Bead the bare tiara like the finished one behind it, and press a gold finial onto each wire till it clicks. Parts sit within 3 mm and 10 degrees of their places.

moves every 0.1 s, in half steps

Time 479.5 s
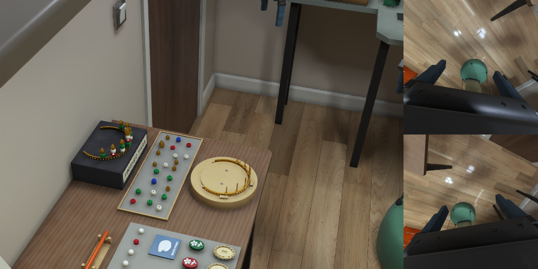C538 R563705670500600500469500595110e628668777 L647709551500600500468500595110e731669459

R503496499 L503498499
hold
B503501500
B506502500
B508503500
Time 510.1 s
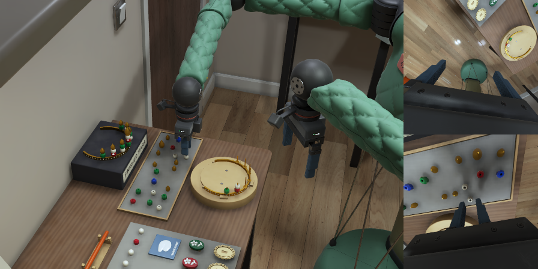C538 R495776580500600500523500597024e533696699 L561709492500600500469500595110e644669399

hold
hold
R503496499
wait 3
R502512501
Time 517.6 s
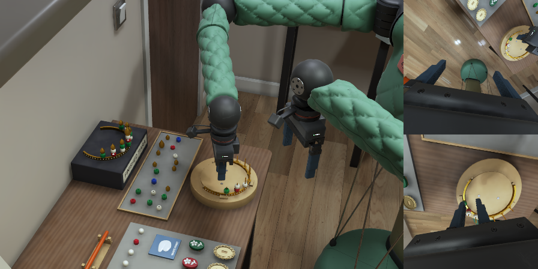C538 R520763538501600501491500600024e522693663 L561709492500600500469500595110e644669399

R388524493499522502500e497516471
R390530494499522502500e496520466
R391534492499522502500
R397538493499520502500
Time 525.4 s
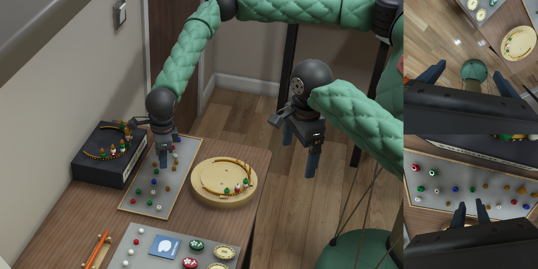C538 R478773560501600500483500599024e525695676 L561709492500600500469500595110e644669399

R462522515
R484508508
hold
hold
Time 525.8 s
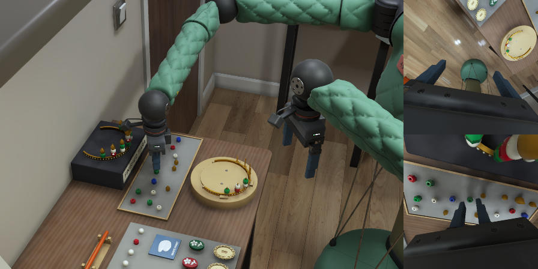C538 R473776562500600500483500599024e525696676 L561709492500600500469500595110e644669399

hold
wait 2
R500496500
R503496499
hold
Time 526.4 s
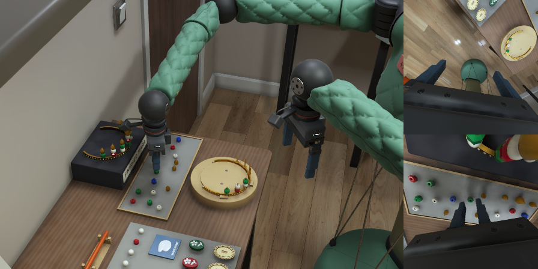C538 R473776562500600500483500599024e525696675 L561709492500600500469500595110e644669399

hold
hold
R501512503
R498526504
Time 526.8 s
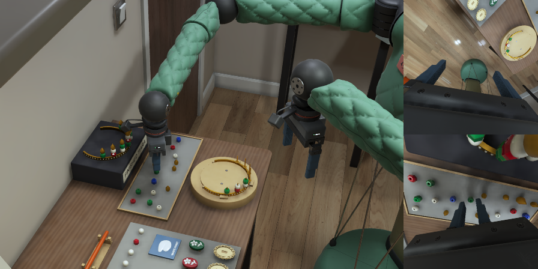C538 R473778562500600500483500599024e525697675 L561709492500600500469500595110e644669399

R501536503
R501532503
R501518503
R501504503
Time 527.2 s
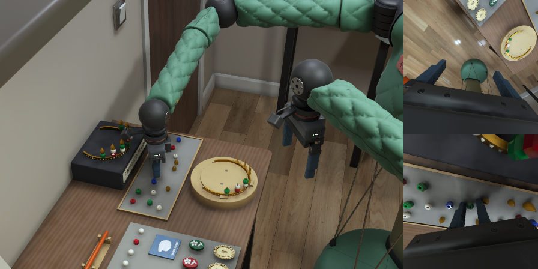C538 R472783562500600500483500599024e525700675 L561709492500600500469500595110e644669399

R502496501
R502496501500500500494
hold
hold
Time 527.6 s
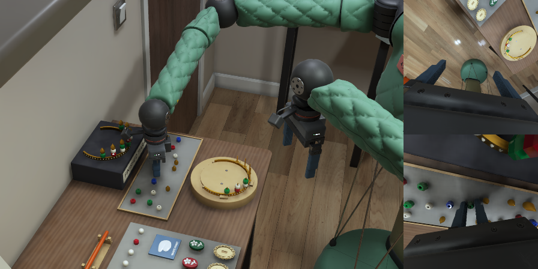C538 R473783562500600500483500599019e525700674 L561709492500600500469500595110e644669399

R501498503500500500494
hold
R501498503500500500495
hold
R502498501499500502495
R511490500499498502504
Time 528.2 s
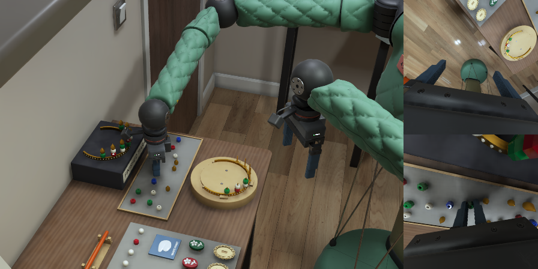C538 R472783562500600500483500599015e525700675 L561709492500600500469500595110e644669399

R528474496500494500500
R549458490498486499500
R571448486498480499500
R588446484501476498500
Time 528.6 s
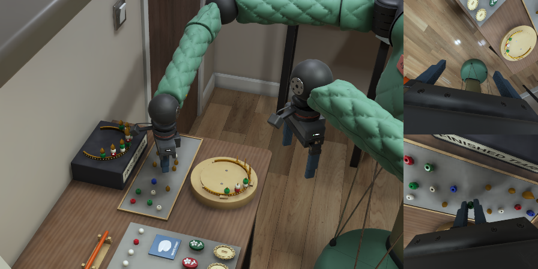C538 R481777560499600500475500597015e525697677 L561709492500600500469500595110e644669399

R594446482501474498500e497478497
R597450479501472498500e497478497
R594454480500472500500e497484492
R597458479500472500500e495488485
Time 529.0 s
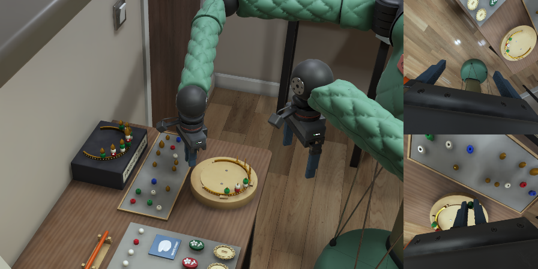C538 R501767556500600500457500590015e525692679 L561709492500600500469500595110e644669399

R597458479501472498500
R599462480501472498500
R601466481501472498500
R603474479500470500500
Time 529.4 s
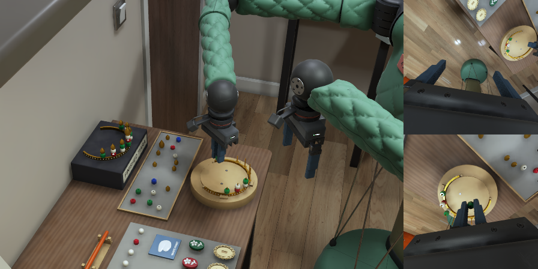C538 R521759551500600500440500580015e524689676 L561709492500600500469500595110e644669399

R602482479500470500500
R594492482498474499500e492500471
R573502486499480497500
R545504495501486498500
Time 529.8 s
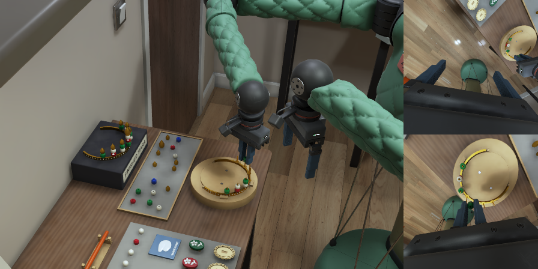C538 R539757547500600500426500567015e523688671 L561709492500600500469500595110e644669399

R522502498
hold
R501498503
hold
hold
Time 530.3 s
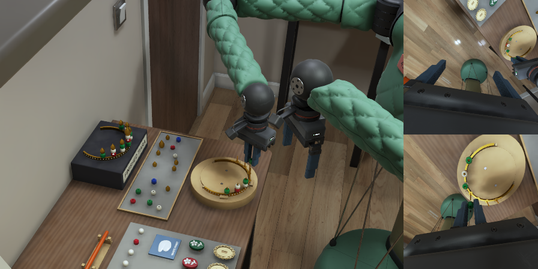C538 R542758546500600500424500565015e523688670 L561709492500600500469500595110e644669399

R502508501
R500518500
R500522500
R499520502
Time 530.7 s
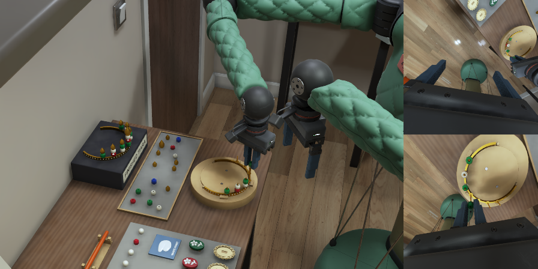C538 R542761546500600500424500565015e523690669 L561709492500600500469500595110e644669399

R501528503
R503538503
R503546503
R501544503
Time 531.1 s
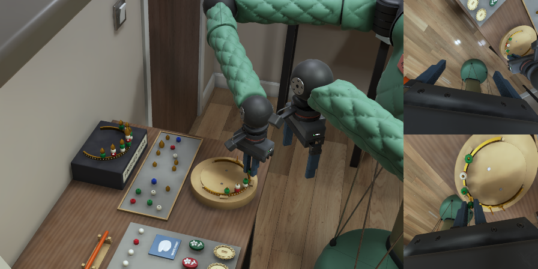C538 R542769546500600500424500565015e523694669 L561709492500600500469500595110e644669399

R502530501
R502518501
hold
R501500503
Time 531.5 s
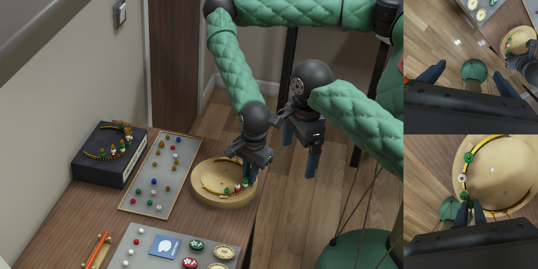C538 R542774546500600500424500565015e523697669 L561709492500600500469500595110e644669399

hold
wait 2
R501498503500500500510
hold
hold
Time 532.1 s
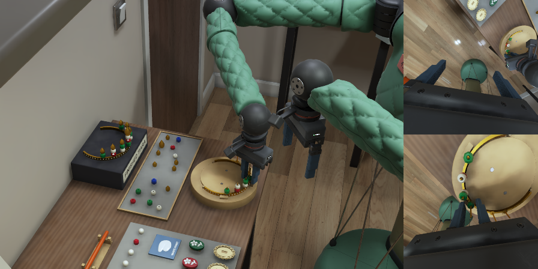C538 R542774546500600500424500565025e523697669 L561709492500600500469500595110e644669399

hold
R501492503
R501470503
R501446503
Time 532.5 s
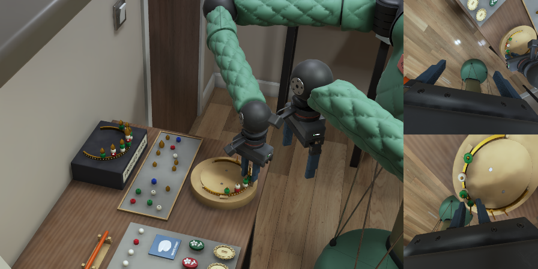C538 R542771546500600500424500565025e523696669 L561709492500600500469500595110e644669399

R498428506
R488422513500502500500
R460448534500508500500e506470537
R432480555500512500500
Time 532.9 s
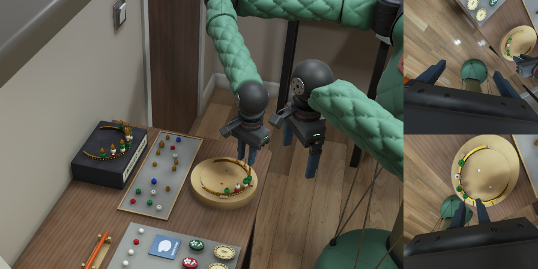C538 R536759551500600500426500567025e523689673 L561709492500600500469500595110e644669399

R416506569500516500500
R415516571500516500500
R416520569499514502500
R416522567499514502500
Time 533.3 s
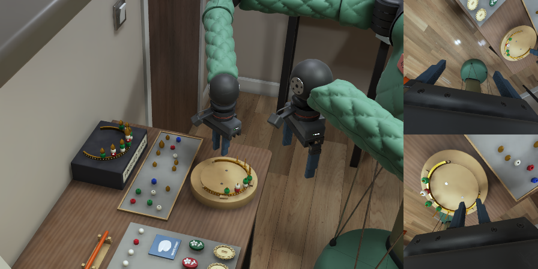C538 R518763564500600500434500575025e528689688 L561709492500600500469500595110e644669399

R419524566500514500500
R416526567500514500500e518508542
R416528567500514500500
R416528567499516502500
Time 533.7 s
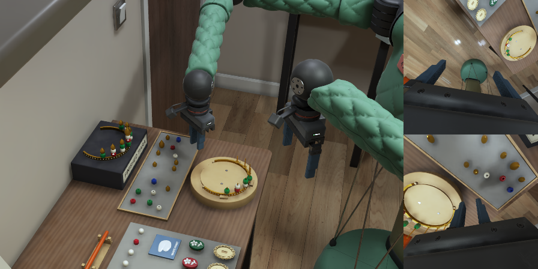C538 R501769578501600500442501581025e532691698 L561709492500600500469500595110e644669399

R418532568499516502500
R424530564501514503500
R436526552502510501500
R454520539500508500500
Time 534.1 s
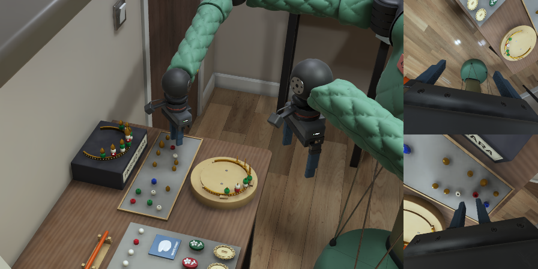C538 R486775590500600500449500586025e535694704 L561709492500600500469500595110e644669399

R476508521
R492500510
hold
hold
R503498499
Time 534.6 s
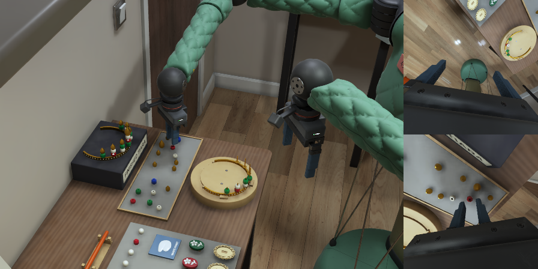C538 R484776592500600500450500587025e536694705 L561709492500600500469500595110e644669399

hold
R503498499
R503498497
hold
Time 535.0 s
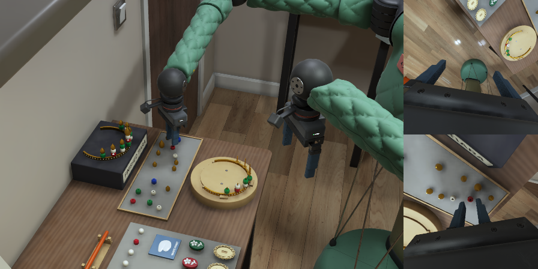C538 R484776591500600500450500587025e536694705 L561709492500600500469500595110e644669399

hold
R502496501
hold
R502504501
R502518501
R502530501e492514482
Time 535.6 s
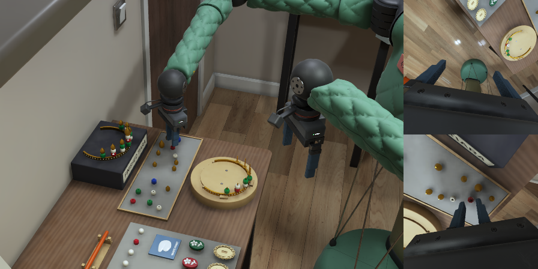C538 R484778591500600500450500587025e536695704 L561709492500600500469500595110e644669399

R502532501e492516482
R504524502e493514484
R504512502
hold
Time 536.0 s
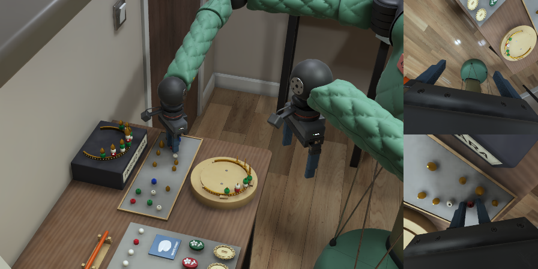C538 R484783592500600500450500587025e536697703 L561709492500600500469500595110e644669399

hold
R502496501500500500494
hold
hold
R502498501500500500494
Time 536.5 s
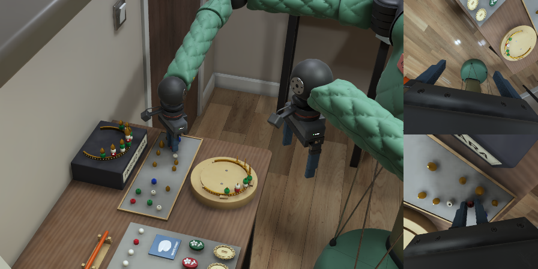C538 R484783592500600500450500587019e536697703 L561709492500600500469500595110e644669399

hold
R502498501500500500494
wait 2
R505488498
R512468492
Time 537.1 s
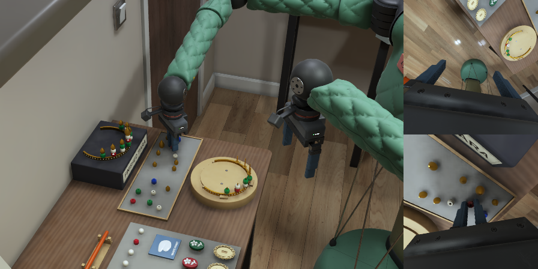C538 R484783591500600500450500587015e536696703 L561709492500600500469500595110e644669399

R531452478500496500500
R556444458500490500500
R575446444500486500500
R581446438500486500500
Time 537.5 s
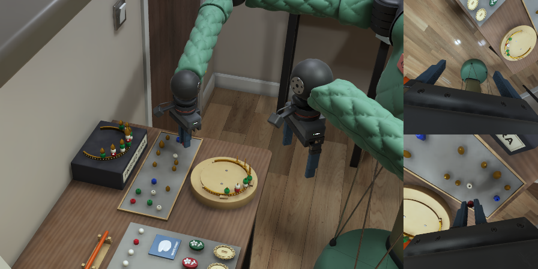C538 R496772582500600500444500583015e534693702 L561709492500600500469500595110e644669399

R584450437500486500500e478484454
R585454435500486500500e477486452
R584458437500486500500e476490447
R587462436501486498500e475494440
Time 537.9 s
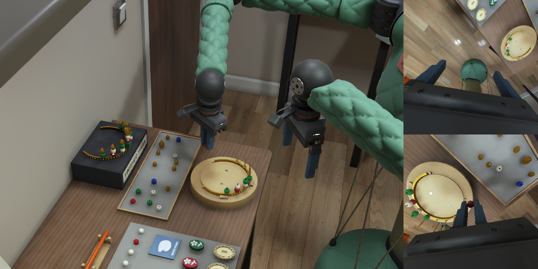C538 R511764571500600500437500578015e531690694 L561709492500600500469500595110e644669399

R587464436501486498500e474492436
R587468436500486500500e475492434
R587476434498484499500
R590482433498484499500
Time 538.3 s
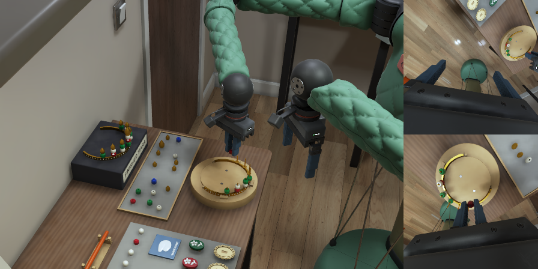C538 R531757555500600500428500570015e526687682 L561709492500600500469500595110e644669399

R578494441500486500500
R564502455500490500500
R542506472500494500500
R519502490
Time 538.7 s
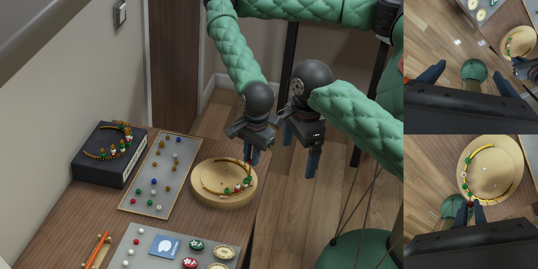C538 R542758546500600501424499565015e523688670 L561709492500600500469500595110e644669399

hold
R501498503498500499500
hold
hold
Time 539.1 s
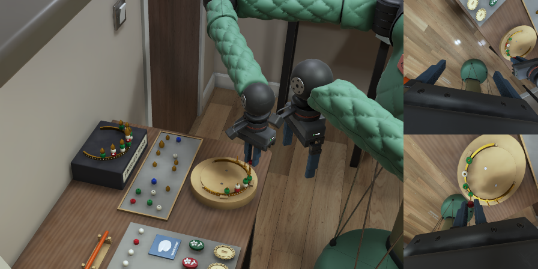C538 R542758546500600500424500565015e523689670 L561709492500600500469500595110e644669399

hold
R501496503
R500496504
hold
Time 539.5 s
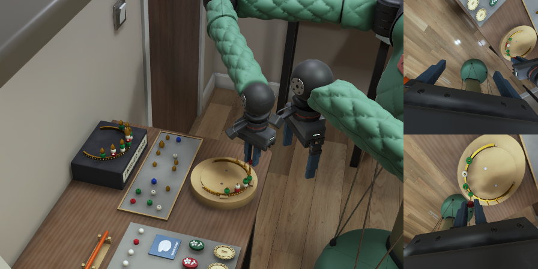C538 R542758546500600500424500565015e523689670 L561709492500600500469500595110e644669399

hold
hold
R501508503
R503518503
R503524503
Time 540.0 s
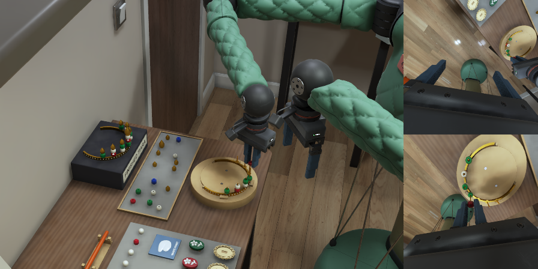C538 R542759546500600500424500565015e523690670 L561709492500600500469500595110e644669399

R501520503
R501522503
R501526503
R501528503
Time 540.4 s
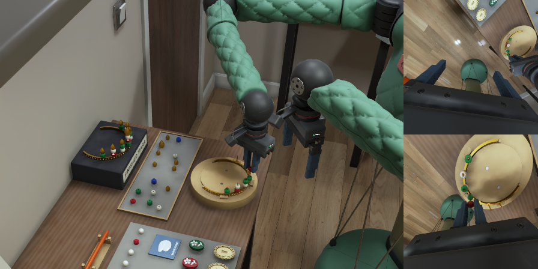C538 R542765547500600500424500565015e523693670 L561709492500600500469500595110e644669399

R501528503
R501520503
R501510503
R502502501
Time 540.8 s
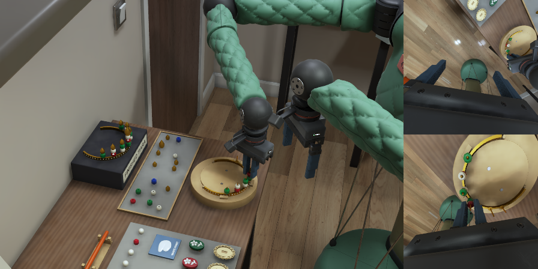C538 R542770547500600500424500565015e523695670 L561709492500600500469500595110e644669399

hold
hold
hold
R501498503500500500510
R501498503500500500509
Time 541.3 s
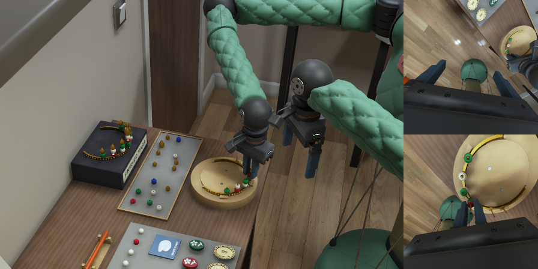C538 R542770547500600500424500565015e523696670 L561709492500600500469500595110e644669399

hold
hold
R501482503e499490493
R501456503
